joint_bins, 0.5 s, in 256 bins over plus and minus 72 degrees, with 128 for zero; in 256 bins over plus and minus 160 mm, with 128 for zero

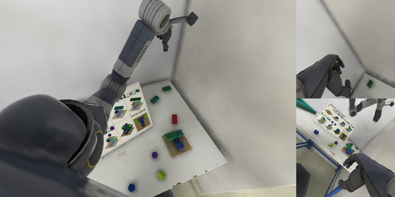R joints -24 -54 44 113 97 -72 -100, 199 -219 76, 17 30 -94, 46 82 34, 45, tips 15 17 124, 24 77 126, 7 77 126, -10 40 66, -21 39 59. L joints 29 70 -32 95 18 -102 36, 605 263 443, 32 0 -95, -89 -36 -30, 26, tips 17 -18 107, 16 -75 108, 6 -44 74, -10 -40 66, -22 -39 60. Torso joints 653. Base. Head 33 50. Camera 97 41 710, 54 35 -77, 54 -84 0

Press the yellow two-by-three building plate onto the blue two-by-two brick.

128 128 128 127 128 128 127 120 128 128 128 128 128 128 128 128 128 128 128 128 128 128 128 134 143 97 116 157 120 154 70 128 128 128 128 128 128 128 128 128 128 128 128 128 128 128 130 128 128 128 128 128
